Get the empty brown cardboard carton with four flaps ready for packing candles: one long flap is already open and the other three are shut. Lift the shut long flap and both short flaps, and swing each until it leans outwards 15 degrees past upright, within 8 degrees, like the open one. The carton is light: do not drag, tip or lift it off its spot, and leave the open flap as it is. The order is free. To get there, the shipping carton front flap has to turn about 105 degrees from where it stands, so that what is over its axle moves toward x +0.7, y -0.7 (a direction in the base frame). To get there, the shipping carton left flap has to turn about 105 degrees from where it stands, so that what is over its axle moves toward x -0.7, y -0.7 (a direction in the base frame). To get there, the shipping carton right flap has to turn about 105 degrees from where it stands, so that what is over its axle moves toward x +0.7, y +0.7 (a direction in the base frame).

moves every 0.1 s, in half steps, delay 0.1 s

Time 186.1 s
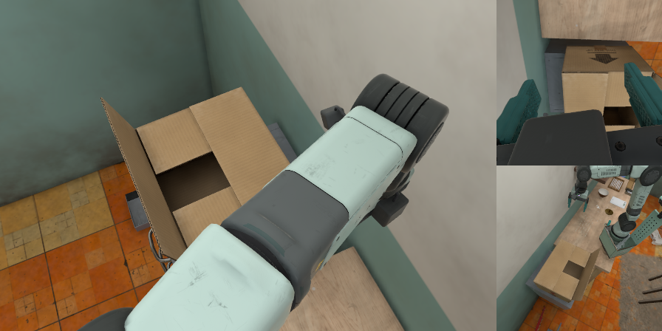C559 R528646310500600500419500441094e476575248

hold
R494504506498492497500
R487510513493476493500
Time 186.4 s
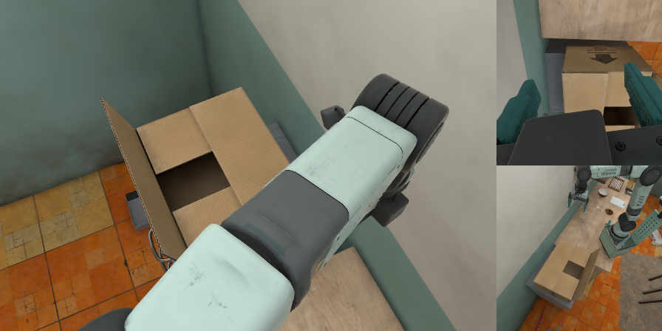C559 R528646310501600500421500439094e476575248

R477516524488460489500
R469522534483444485500
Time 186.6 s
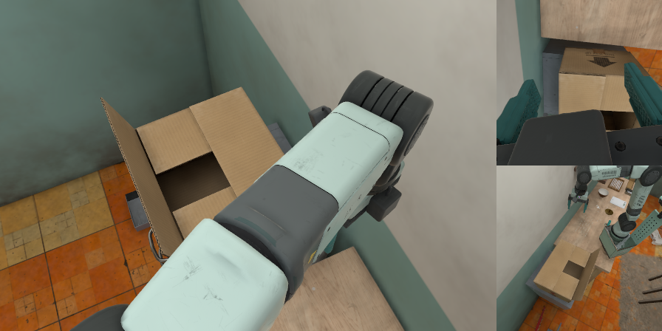C559 R526648312505600496430501429094e476575250

R465524539481438481500
R464526540479434482500
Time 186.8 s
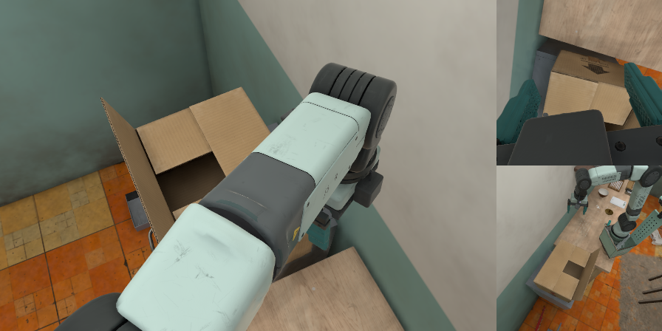C559 R522650316513599491447499415094e475576252

R464526540481434481500
R465526541481434481500
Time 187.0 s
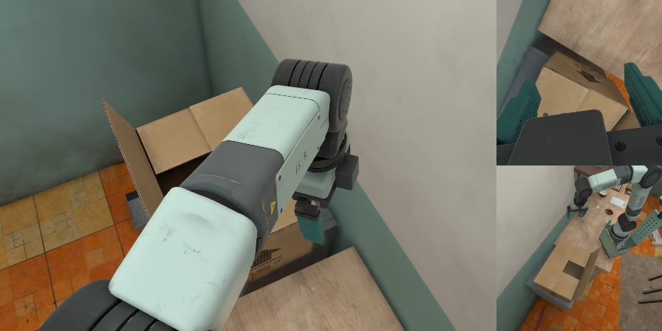C559 R519653320521597488468495406094e474576255

R463524543480434480500
R466524543481434481500
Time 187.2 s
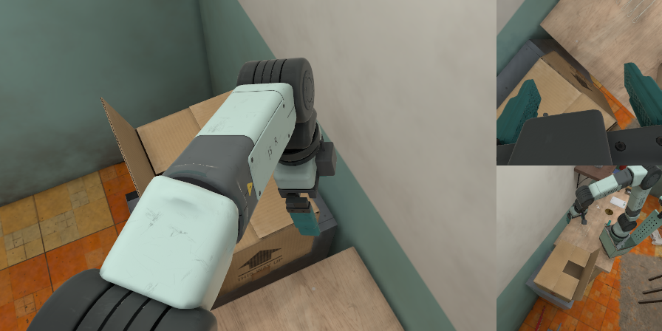C559 R515656325531594487490490401094e473577258

R464526544481434481500
R465526546481434481500
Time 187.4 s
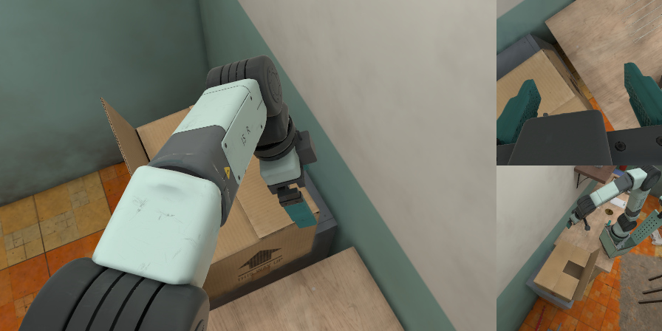C559 R511658329540591490513483402094e472577260

R462526545481436481500
R462524545481436481500
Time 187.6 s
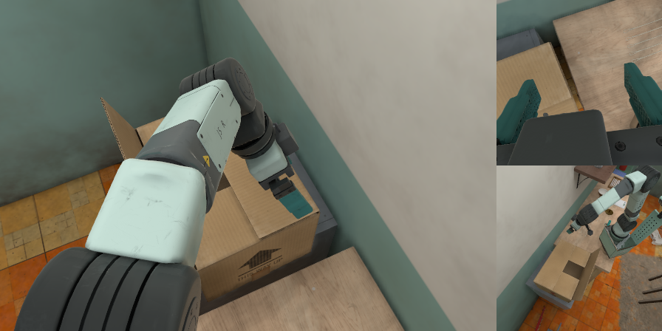C559 R508661334548587493534475409094e471578263

R464524547481434481500
R462526548481434481500
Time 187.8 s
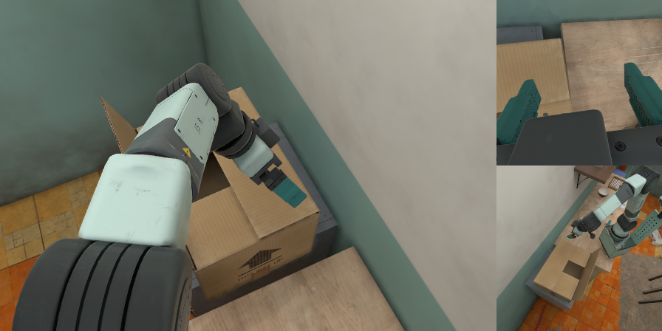C559 R504663339555584499552466421094e470579266

R460526549481434481500
R461526546481436481500
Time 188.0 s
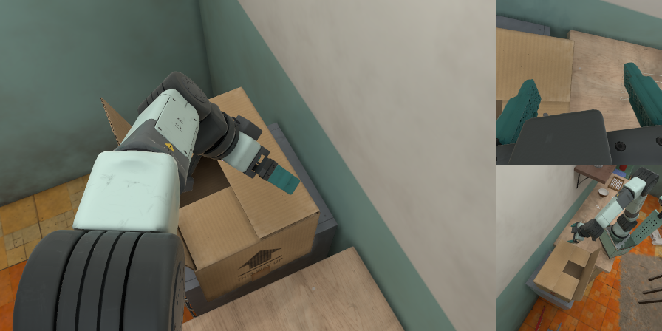C559 R500666344559580507566457438094e469580268

R460526549481434481500
R460526549481434481500
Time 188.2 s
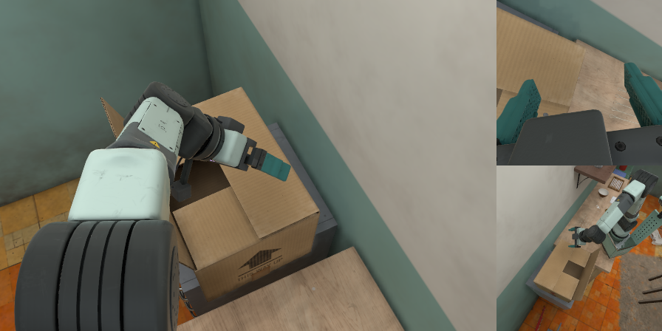C559 R496669349562577516575448458094e468581271

R458526550481434481500
R457528549481434481500e501512523
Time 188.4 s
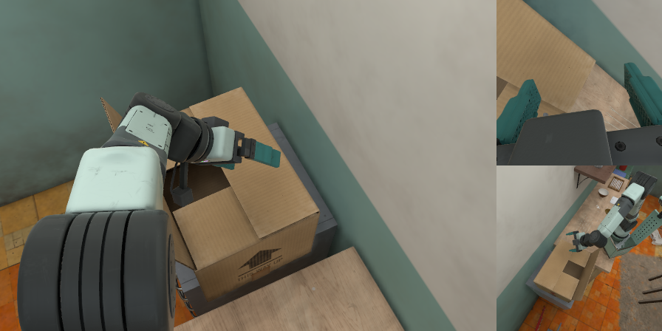C559 R492671354562574525578441481094e467582273

R456528547481434481500
R456528547481434481500
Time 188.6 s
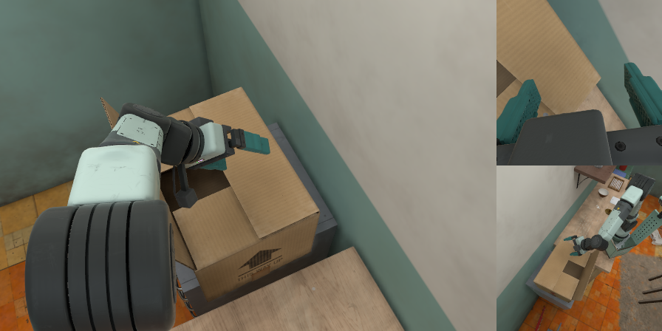C559 R487674359560572535576435503094e467583275

R456528547481434481500
R455530548481434481500
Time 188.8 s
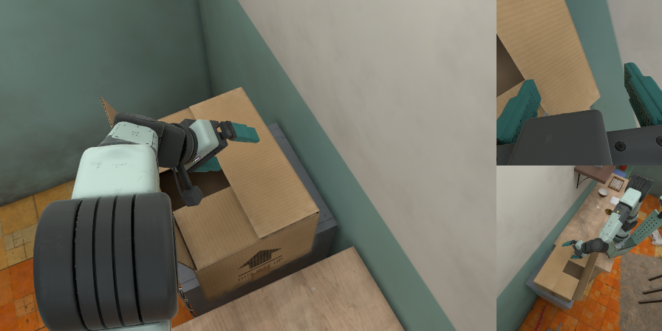C559 R483677364556571543568431526094e467585277

R456530547481436481500
R455532545481436481500
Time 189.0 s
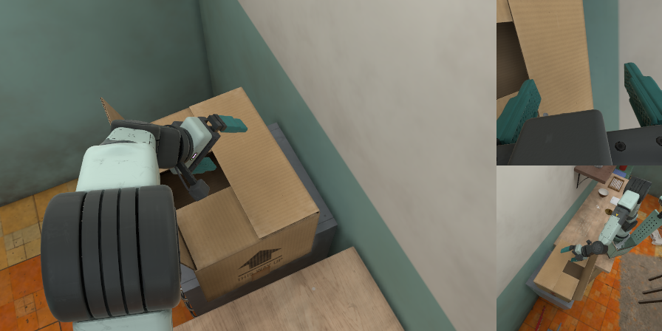C559 R478681369550571550555429545094e467586280

R455532545482436483500
R454534543481434481500
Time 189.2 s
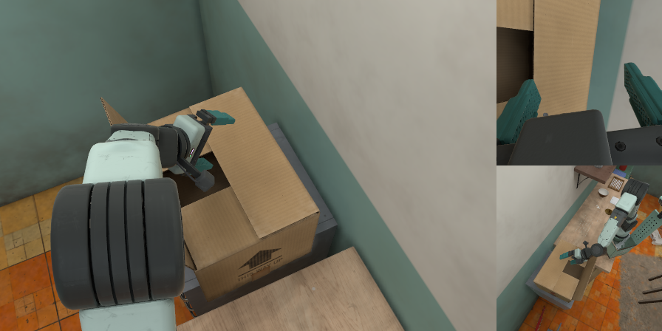C559 R473684374542571556538430561094e468588283

R462532536483442485500
R468528528485452488500
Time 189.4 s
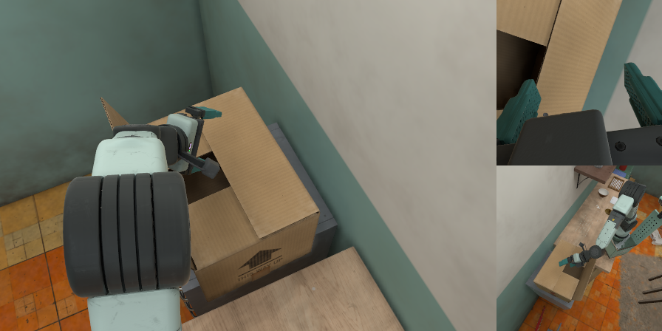C559 R469688378534573559519433572094e469590285

R480516517491470494500
hold
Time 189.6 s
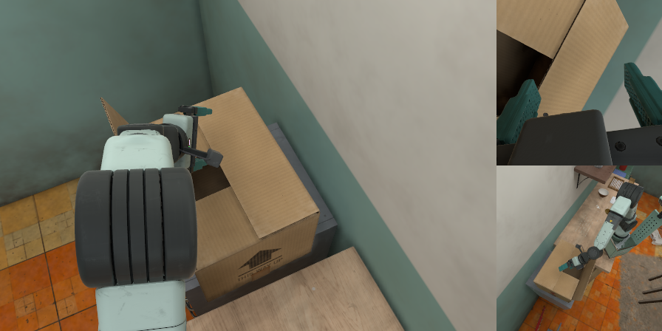C559 R467690380529574560508435576094e469591287

R498502501500498500500
hold
